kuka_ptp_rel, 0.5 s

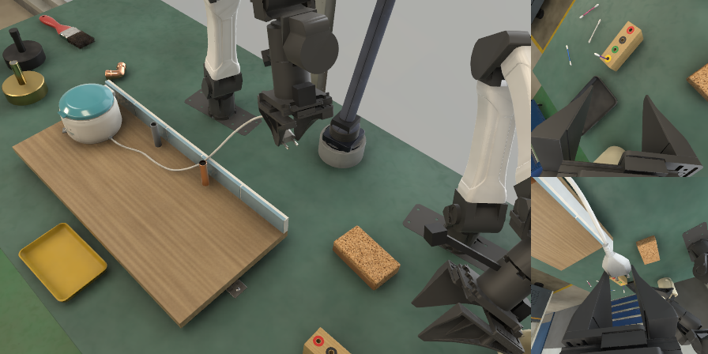R joints 64 7 77 75 92 1, 212 -2 167, 18 30 -94, -88 47 -2, 34. L joints -37 -26 141 43 55 80, 312 323 76, 59 -27 -76, -79 -41 -46, 75. Camera 698 335 734, -52 -41 -75, -62 78 0

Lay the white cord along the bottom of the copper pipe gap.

R: PTP_REL {A1 -1.11, A2 7.15, A3 10.09, A4 -14.94, A5 -0.44, A6 -0.87}
R: GRIP(23.9)
